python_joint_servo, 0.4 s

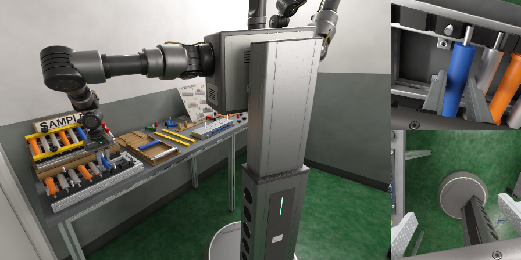R joints 170 34 -146 144 -44 38 -138, 317 -283 423, 0 0 -100, -62 -78 0, 110. L joints 73 106 -107 107 -54 -7 118, 208 655 87, 6 3 -100, -48 88 0, 24. Torso joints 804. Base. Camera -653 419 525, 90 -21 -38, -26 -96 -7
right.servo_j([2.964, 0.589, -2.545, 2.508, -0.774, 0.661, -2.413])
right.gripper.move(0.110)
left.servo_j([1.281, 1.842, -1.871, 1.868, -0.935, -0.117, 2.052])
left.gripper.move(0.024)
torso.move(0.804)
base.move(0.000, 0.000, 0.000)

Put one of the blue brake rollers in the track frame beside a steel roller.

right.servo_j([2.965, 0.590, -2.546, 2.509, -0.774, 0.661, -2.413])
left.servo_j([1.270, 1.820, -1.905, 1.851, -0.897, -0.115, 2.053])
left.gripper.move(0.014)
